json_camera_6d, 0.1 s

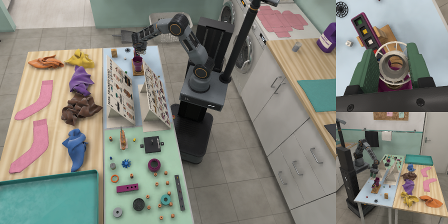R -197 -481 1693, 4 -1 100, 98 19 -4, 40. Base. Camera 1347, 7 -56 -83
{"arm": {"position": [-0.197, -0.481, 1.693], "rotation": [0.194, -0.981, -0.016, 0.980, 0.194, -0.035], "gripper": 0.040}, "base": [0.000, 0.000, 0.000]}

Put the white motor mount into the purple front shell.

{"arm": {"position": [-0.216, -0.452, 1.671], "rotation": [0.203, -0.979, -0.017, 0.978, 0.203, -0.043], "gripper": 0.032}, "base": [0.000, 0.000, 0.000]}
